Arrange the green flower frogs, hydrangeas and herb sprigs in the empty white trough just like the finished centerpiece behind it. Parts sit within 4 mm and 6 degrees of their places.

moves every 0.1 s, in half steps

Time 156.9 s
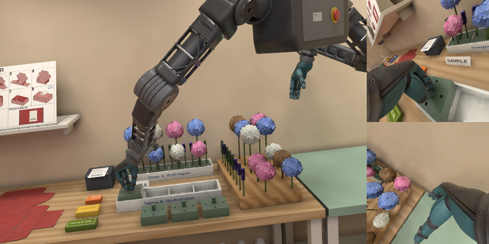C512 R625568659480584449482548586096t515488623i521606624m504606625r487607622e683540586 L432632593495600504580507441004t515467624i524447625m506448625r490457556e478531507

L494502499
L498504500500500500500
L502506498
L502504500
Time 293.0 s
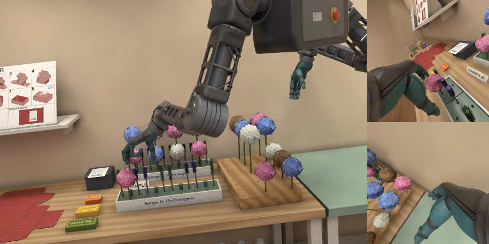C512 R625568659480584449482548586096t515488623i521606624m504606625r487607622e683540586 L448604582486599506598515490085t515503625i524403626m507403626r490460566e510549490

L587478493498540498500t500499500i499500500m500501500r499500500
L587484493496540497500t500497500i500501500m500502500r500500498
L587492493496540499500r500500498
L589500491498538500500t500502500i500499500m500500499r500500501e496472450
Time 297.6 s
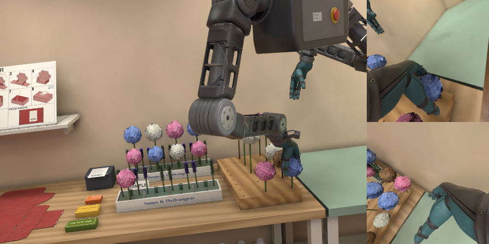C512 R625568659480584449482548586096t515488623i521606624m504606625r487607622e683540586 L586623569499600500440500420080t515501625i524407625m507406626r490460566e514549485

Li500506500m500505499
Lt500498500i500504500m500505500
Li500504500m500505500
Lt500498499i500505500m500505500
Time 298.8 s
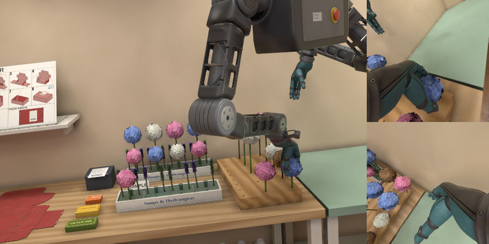C512 R625568659480584449482548586096t515488623i521606624m504606625r487607622e683540586 L586622569499600500440500420065t515496625i524416626m506416625r490460564e514549485

L500458500t500496500r500500497
L500446500r500499498
L500444500r500499498
L494450501
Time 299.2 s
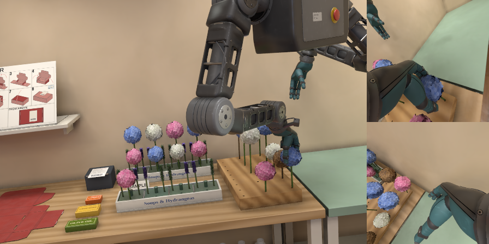C512 R625568659480584449482548586096t515488623i521606624m504606625r487607622e683540586 L586611569500600501441500420064t515496625i524416626m506417626r490459561e512548483

L485460503
L474470507
L470478508
L480488506i500503500m500503499
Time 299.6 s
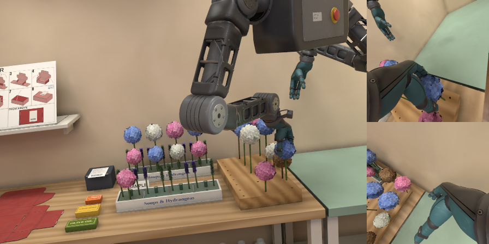C512 R625568659480584449482548586096t515488623i521606624m504606625r487607622e683540586 L581605570499600501441500420064t515495625i524416626m506417626r490459561e508546483

L493496503
hold
hold
L475496522500494500500
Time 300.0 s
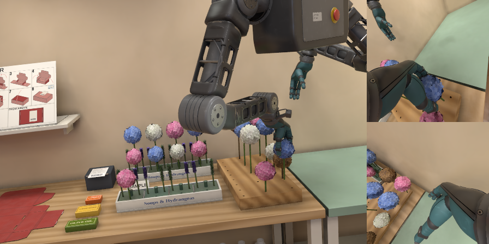C512 R625568659480584449482548586096t515488623i521606624m504606625r487607622e683540586 L580605571500600500441500419063t515495625i524417626m507418625r490459561e508546483

L450494545500490500500e475498522
L426494557500486500500e466494526
L416496555500484500500e463488521
L410494543500484500500
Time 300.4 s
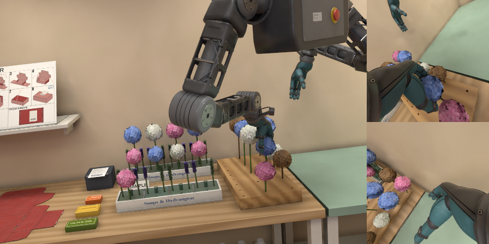C512 R625568659480584449482548586096t515488623i521606624m504606625r487607622e683540586 L567604581500600500449500414063t515495625i524417626m507418625r490459561e501544487

L406494532502486500500
L399496517502484500500
L391496507500484500500t500496500
L388494498500484500500
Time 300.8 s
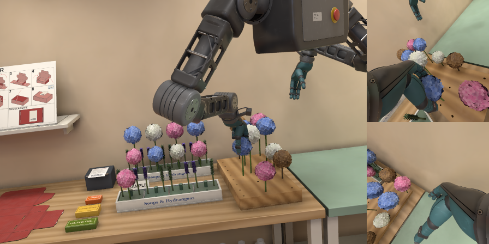C512 R625568659480584449482548586096t515488623i521606624m504606625r487607622e683539586 L542602585500600501460501408062t515495625i524418626m507418625r490459561e492537485

L389496496500484500500
L389498494500482498500
L387500496500482500500
L385500496500484500500
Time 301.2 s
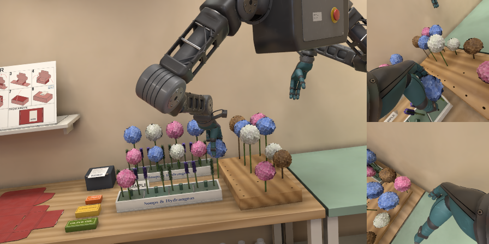C512 R625568659480584449482548586096t515488623i521606624m504606625r487607622e683539586 L518602584500600501472501404062t515494625i524418626m507418625r490459561e483526480

L386500498500484500500
L386502500500484500500
L387504502500484500500
L385504504500482500500
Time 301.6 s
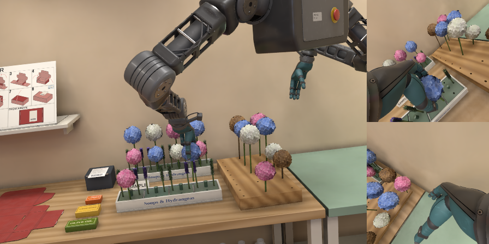C512 R625568659480584449482548586096t515488623i521606624m504606625r487607622e683539586 L496602584501600501482501402061t515494625i524418626m507418625r490459561e477518478

L385504506500482500500
L387506506500484500500
L390508509500484500500t501496500i500503500m500503500
L398508510502486500500
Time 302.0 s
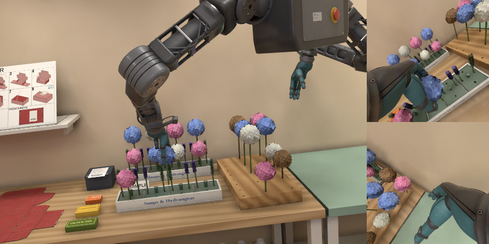C512 R625568659480584449482548586096t515488623i521606624m504606625r487607622e683539586 L469603586501600501496501400061t515494624i524418626m507419625r490459561e474514481

L412508511502488500500
L440516506500492502500
L467524504500494502500
L487518502
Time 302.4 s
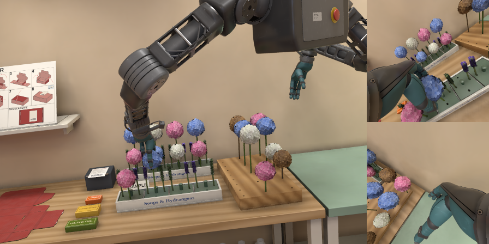C512 R625568659480584449482548586096t515488623i521606624m504606625r487607622e683539586 L458606587501600502501502400060t515494624i524418626m507419625r490459561e473516485

L496506501
hold
hold
L506506489
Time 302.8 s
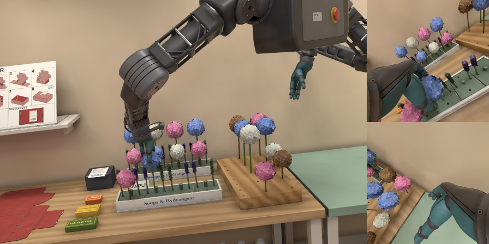C512 R625568659480584449482548586096t515488623i521606624m504606625r487607622e683539586 L457607587500600502502502400060t515494624i524419626m507419625r490459561e473517485

L510514480
L507520483t499495500
L500522498
L496522507
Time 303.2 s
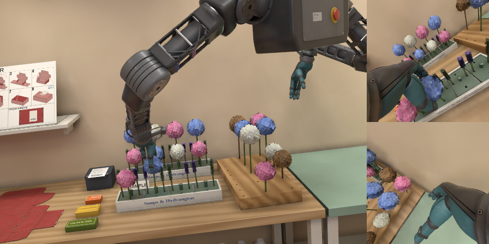C512 R625568659480584449482548586096t515488623i521606624m504606625r487607622e683539586 L458612585500600502502502400059t515493624i524419626m507419625r490459561e474517484

L496520507
L497518505
L498516502
L498510500
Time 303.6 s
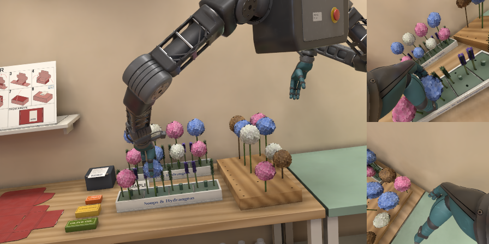C512 R625568659480584449482548586096t515488623i521606624m504606625r487607622e683539586 L458615586500600502502502400059t514493624i524419626m507419625r490459561e475520486

hold
hold
hold
L497514504498500498500
L495526505
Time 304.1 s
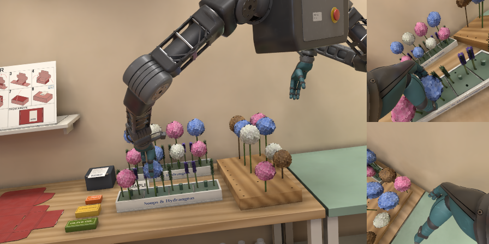C512 R625568658480584449482548586096t515488623i521606624m504606625r487607622e683539586 L458616586501600501502501400059t514493624i524419626m507420625r490459561e475521487

L495532505499500496500
L495528503
L495518503
hold
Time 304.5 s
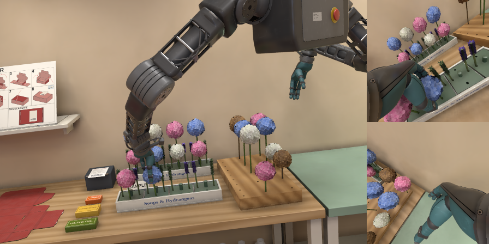C512 R625568658480584449482548586096t515488623i521606624m504606625r487607622e683539586 L457622586503600501502501400059t514493624i524419626m507420625r490459560e476524491

Lt501496500i499503500m500503500
hold
hold
hold
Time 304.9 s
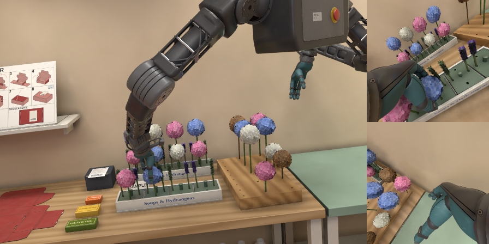C512 R625568659480584449482548586096t515488623i521606624m504606625r487607622e683539586 L457622587503600501502501400058t515493624i523420626m507420625r490459560e476524491

hold
Lt500497500i500501500m500501500
Lt500499500
Lt500502500i500498500m500498500
Lt500504500i500496500m500496500
Lt500507500i500490500m500490500
Lt500510500i500486500m500485500r500500502
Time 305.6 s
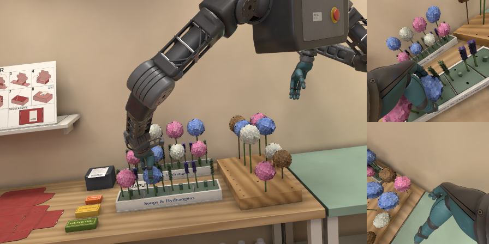C512 R625568659480584449482548586096t515488623i521606624m504606625r487607622e683539586 L457622587503600501502501400064t515496624i523417626m507418625r490459560e476524491

Lt500506500r500501505
Lt500502500r500501506
L500492502r500501505
L500470502r500500504
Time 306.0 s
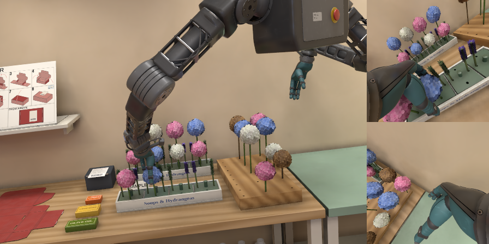C512 R625568659480584449482548586096t515488623i521606624m504606625r487607622e683539586 L457622586503600501502501400084t515503624i523404626m507404625r490461565e476524491

L504452503r500499504e483470484
L520456504500498500500r500499501
L539466508500494500500r500500499
L569470514500490500500r500500498
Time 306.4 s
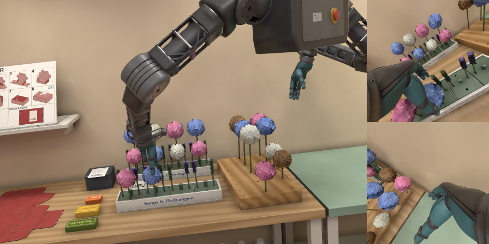C512 R625568659480584449482548586096t515488623i521606624m504606625r487607622e683540586 L461613588502600501504501400084t515503624i523404626m507404625r490460568e474519487

L588468521502488500500
L599464524504486501500r500500499
L603462524504486503500
L603460526502486502500
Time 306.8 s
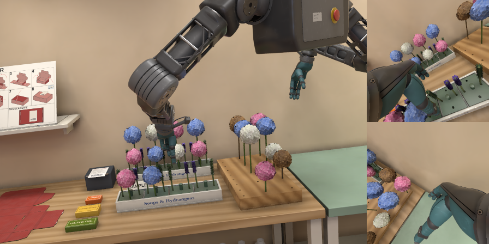C512 R625568659480584449482548586096t515488623i521606624m504606625r487607622e683540586 L478606592502600503512503401084t515503624i523404626m507404625r490460566e480524482

L601460526504486503500
L601460526504486503500
L603460524504486503500
L601458526502484500500
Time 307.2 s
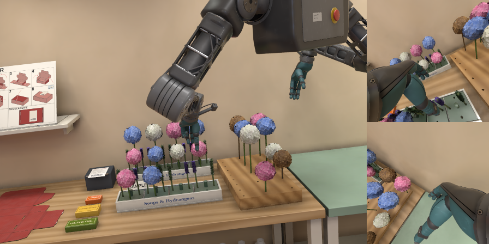C512 R625568659480584449482548586096t515488623i521606624m504606625r487607622e683540586 L503597598499600506524506403084t515503624i523404626m507404625r490460566e490535483

L601458526502486500500
L601460526502486502500
L603462526504486503500
L603464524504486503500
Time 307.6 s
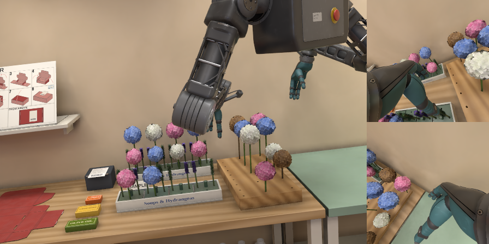C512 R625568659481584449482548586096t515488623i521606624m504606625r487607622e683540586 L524588604497600508535508407084t515503624i523404626m507404625r490460566e504547490

L605466525502486502500
L605472525502486500500
L605478525502488500500e581530553
L602486522502488502500e578522550
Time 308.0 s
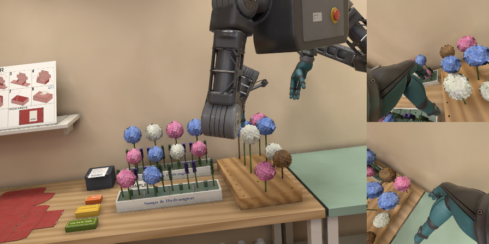C512 R625568659481584449482548586096t515488623i521606624m504606625r487607622e683540586 L547582609496600509544510411084t515503624i523404626m507404625r490460566e523556501

L595494523502488502500e577514546
L590504518502488500500e572508537
L584514517502490500500e563504531
L579528514502490500500e558502526
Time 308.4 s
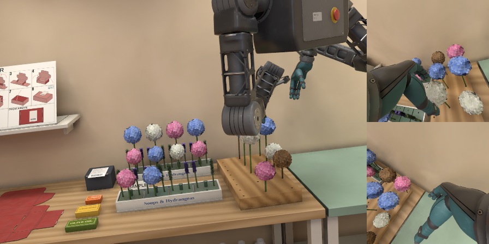C512 R625568659481584449482548586096t515488623i521606624m504606625r487607622e683539586 L566582613494599510552512415084t515503624i523404626m507404625r490460566e538558509

L573538512502490500500
L565546511502490502500
L555554511502492502500
L543560509502492500500e518498524
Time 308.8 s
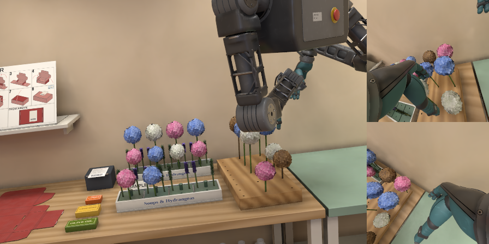C512 R625568659481584449482548586096t515488623i521606624m504606625r487607622e683539586 L581592616491599511558514419084t515503624i523404626m507404625r490460566e549557514

L531562508502492498500e493500535
L515560509502494500500e480500537
L503552505500496500500e480500529
L500530502e487500516
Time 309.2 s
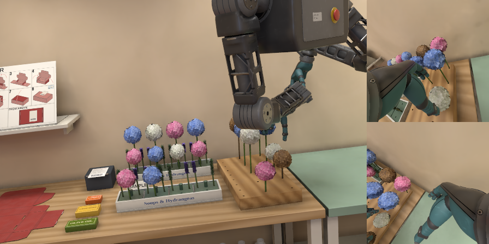C512 R625568659481584449482548586096t515488623i521606624m504606625r487607622e683540586 L585604617491599511561515422084t515503624i523404626m507404625r490460566e547557521

hold
hold
hold
L494524499e481500515
